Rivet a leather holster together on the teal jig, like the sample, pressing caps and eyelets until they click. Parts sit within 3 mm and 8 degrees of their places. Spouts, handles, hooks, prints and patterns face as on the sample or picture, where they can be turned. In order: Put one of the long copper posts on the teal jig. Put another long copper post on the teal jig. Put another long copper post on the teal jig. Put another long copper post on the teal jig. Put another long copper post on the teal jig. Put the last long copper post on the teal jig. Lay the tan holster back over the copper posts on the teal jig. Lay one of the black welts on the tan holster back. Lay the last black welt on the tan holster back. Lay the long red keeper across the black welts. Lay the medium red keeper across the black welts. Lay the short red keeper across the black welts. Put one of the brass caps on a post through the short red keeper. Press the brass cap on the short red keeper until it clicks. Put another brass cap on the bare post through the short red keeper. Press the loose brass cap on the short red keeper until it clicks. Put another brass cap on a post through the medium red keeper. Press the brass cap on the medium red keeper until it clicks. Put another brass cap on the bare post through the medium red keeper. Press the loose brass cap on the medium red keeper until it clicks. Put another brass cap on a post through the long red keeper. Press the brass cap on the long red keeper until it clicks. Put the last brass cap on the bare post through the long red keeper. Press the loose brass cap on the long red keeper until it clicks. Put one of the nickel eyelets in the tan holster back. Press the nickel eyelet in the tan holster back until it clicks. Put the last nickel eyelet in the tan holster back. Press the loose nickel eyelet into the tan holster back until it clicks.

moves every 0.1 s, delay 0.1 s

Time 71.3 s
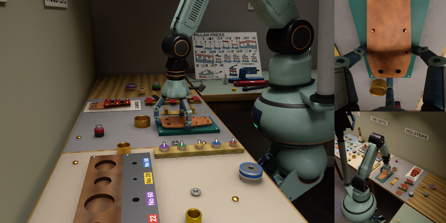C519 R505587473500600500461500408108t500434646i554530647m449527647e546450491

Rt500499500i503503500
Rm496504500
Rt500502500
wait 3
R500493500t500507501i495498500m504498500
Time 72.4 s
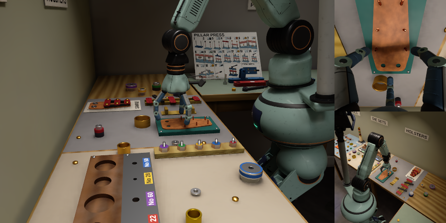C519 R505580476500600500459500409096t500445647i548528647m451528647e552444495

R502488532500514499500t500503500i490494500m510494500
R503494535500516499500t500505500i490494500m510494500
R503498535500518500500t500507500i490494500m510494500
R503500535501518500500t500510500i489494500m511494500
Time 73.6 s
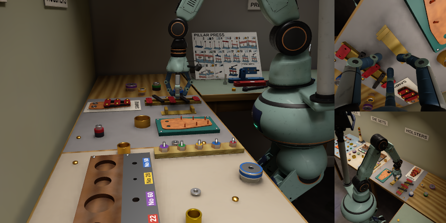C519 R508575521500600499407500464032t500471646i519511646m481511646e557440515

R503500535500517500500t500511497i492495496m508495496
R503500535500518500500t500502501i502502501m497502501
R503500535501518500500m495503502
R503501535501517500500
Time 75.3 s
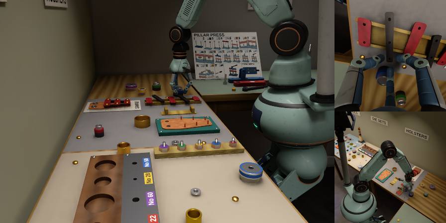C519 R511583558500600500402500517030t500477647i520512646m480511646e552448532

R501507499
R501509500500501500500
R501509500
R500507500
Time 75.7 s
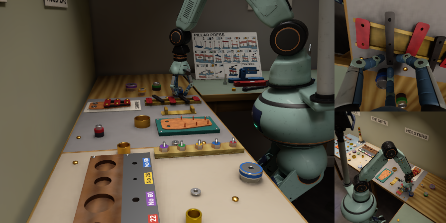C519 R511587558500600500402500518030t500477647i520512646m480511646e550450533

hold
R500501500i501500501
Rt500505500i498498501m503498501
hold
Rt500505500i497497501m504498500
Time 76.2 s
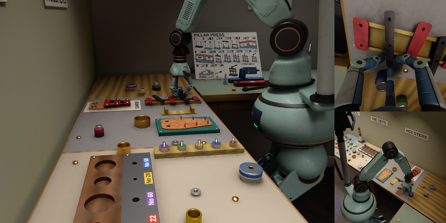C519 R511587558500600500402500518025t500480647i517511646m482511647e549450533

Rt500502499i498498499
Rt500505498i494496497m507496497
Ri495497498m506497498
Rt500503499i497498499m504498498
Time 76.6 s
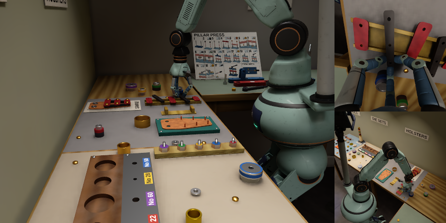C519 R511587558500600500402500518017t500483646i515509646m486508646e549450533

Rm502499499
hold
Ri497497498
hold
R500499500
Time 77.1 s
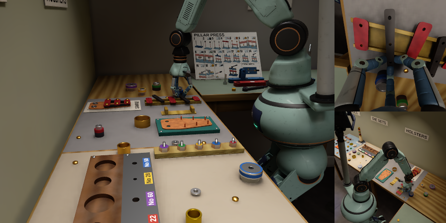C519 R511587558500600500402500518017t500483646i515509646m486508646e549450533

R500495500
R500490499t500503499
R500482493500498501500i497497499
R500476486500495500500
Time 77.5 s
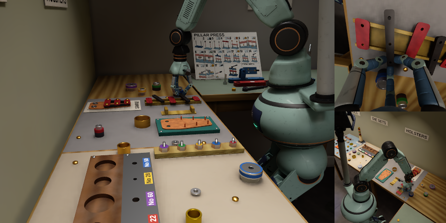C519 R511584557500600500402500518017t500483646i515509646m486508646e552447531

R500478477500490500500i497496498
R499484468500485500500
R499491463500482500500t500504499i496496498
R499496461500481500500
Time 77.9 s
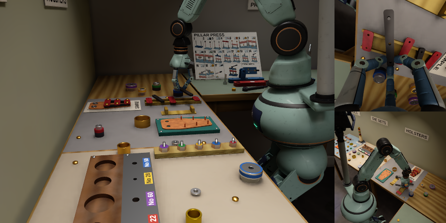C519 R511575546500600500400500500017t500483646i515508646m486508646e557441523

R499499461500481499500t500504498
R499500461500481499500
R499501461499481500500
R499501461499481500500
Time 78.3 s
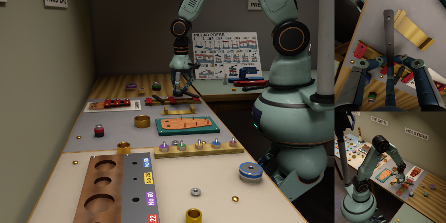C519 R511575528500600501404500471017t500484646i515509646m486508646e558440516

R499500461500482500500
R498500461500482500500
R499500462499482500500
R499500462499481500500
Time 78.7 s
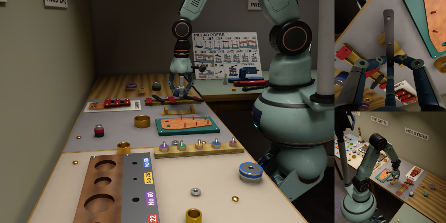C519 R511575511500600501416501446017t500484646i515509646m486508646e558439509

R499500461500481500500
R499502461500482500500
R499504462499484500500
R499507463499486499500
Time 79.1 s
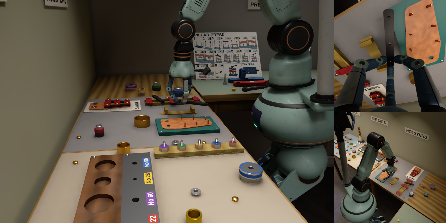C519 R510576494500600501435501424017t500484646i515509646m486508646e557440502

R499512472499492499500
R499515482499497500500
R499511491i495496497m501499500
R500506497
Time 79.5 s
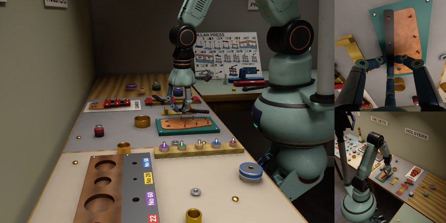C519 R510581483500600501443501418017t500484646i515509646m486508646e552444497

hold
R500501500
hold
hold
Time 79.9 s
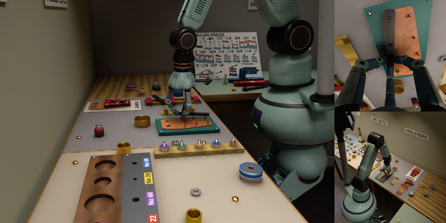C519 R510582483500600500443500418017t500484646i514509646m486508646e552444497

hold
R499501501
R499502501500500499500
R499502501
R498502501500500499500t500504498i496495498
R499502501
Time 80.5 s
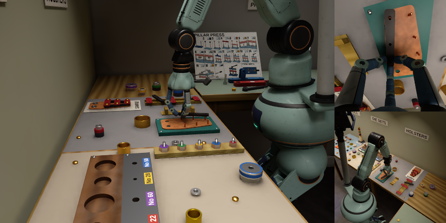C519 R510583483501600500443501418017t500484646i514509646m486508646e550445497

R500503501
R501505500
R500506500
R500506500t500503499i498496498m500500499
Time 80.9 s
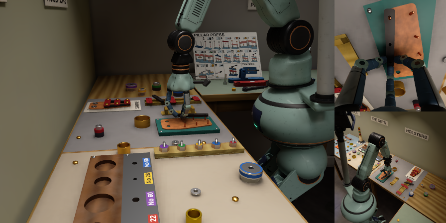C519 R510585483502600500443501418017t500484646i515509646m486508646e549446497

R500505500t500502500i498497499m501500500
R500503500t500501500i499499500m501500500
Rt500499500i501501500m499501501
Rt500497499i503502500m497502500
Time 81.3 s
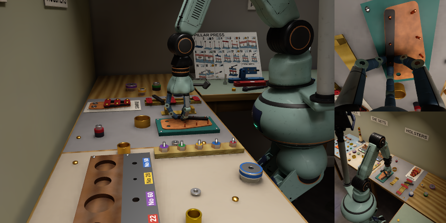C519 R509586483501600500443501418017t500483646i515509646m486508646e548447496

Rt500497499m496502500
hold
hold
Ri502501500m497502501
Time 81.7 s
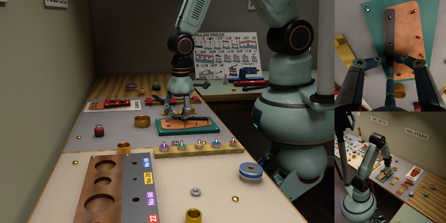C519 R509586483502600500443501418023t500480645i517510645m484509645e548447496

hold
Ri503501501
Ri501501501m497502502
hold
Rm497502502
hold
Rm496502502
hold
Ri501500500
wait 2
Rm496502502
Ri499500500
Rm495503502
hold
R500498501t500499500i501500500m494503502
R499491501i501500500
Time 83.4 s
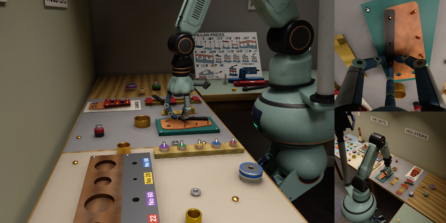C519 R510586483501600500443501418025t500480645i518511646m482510646e549447496

R497482508500502500500
R493476519500506500500t500499501i501501500m501500499
R490479529500511500500t500498501m502499499
R486487537501515500500i501501501
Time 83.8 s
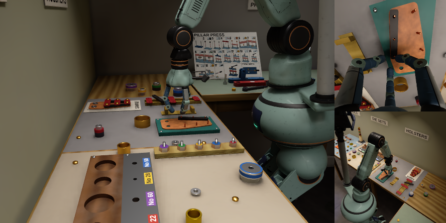C519 R507578489501600500438501422030t500478646i519511646m478512647e554442501

R485494541501517500500
R485498542500518500500
R484499543500519500500
R485500543501519500500
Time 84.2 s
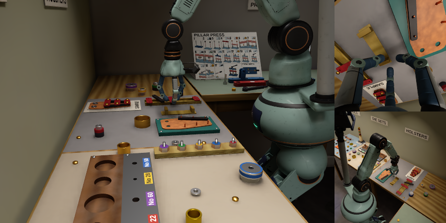C519 R501575507502600499420501440031t500477646i520512647m479512647e552443509

R485500542501519501500
R485500541501519501500
R485500541501518500500
R485500543501519500500
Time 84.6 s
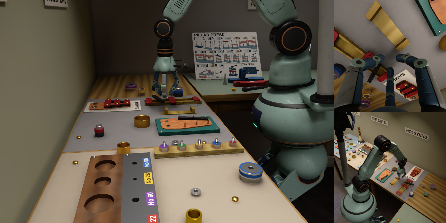C519 R494575525501600500406501466030t500477646i520512647m479512647e548447517

R484500543501519501500
R485501542501518501500
R485503542500517501500
R485507540500515501500
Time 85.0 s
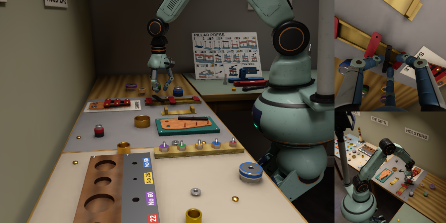C519 R487575544501600500400501494030t500477646i520512647m479512647e544452525

R488513534501512500500
R492518522501507500500
R496516510
R499509504
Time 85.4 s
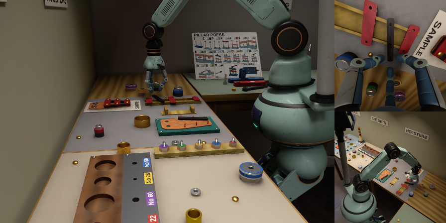C519 R482581557501600499400501509030t500477646i520512647m479512647e539459532

R500504501
hold
hold
hold
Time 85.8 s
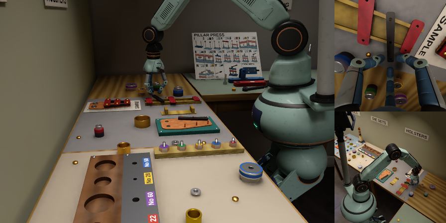C519 R482583557500600500400500508030t500477646i520512647m479512647e539460532

hold
R500503499
R500507499
R500509499
R500509499
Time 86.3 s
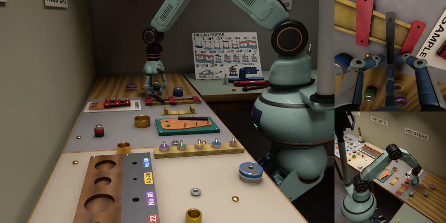C519 R482586557500600500400500508030t500477646i520512647m479512647e538461532

R500506500
R500503500
hold
Rt500505500i495497500m505497500
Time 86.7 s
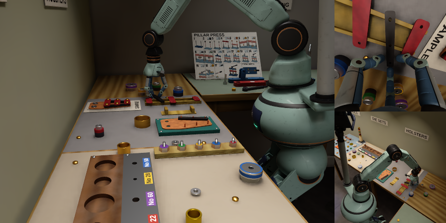C519 R482587557500600500400500508030t500477646i520512647m479512647e537462532

hold
Rt500505500m505497500
Rt500502499i496497498m504498498
Rt500504498i493496497m507496497
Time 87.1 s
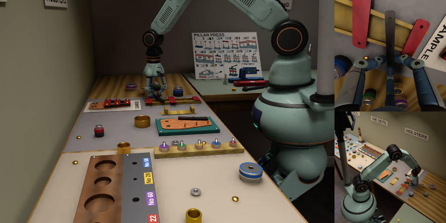C519 R482587557500600500400500508020t500482646i515509647m484509647e537462532

Ri495497498m505497498
Rt500503499i497498499m503499499
Rm501499500
Ri497497498
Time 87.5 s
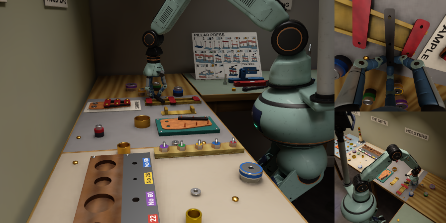C519 R482587557500600500400500508017t500483646i514509646m486508646e537462532

R500499500m501499499
R500496500
R500491499
R502482495500499500500t500503499m502499499
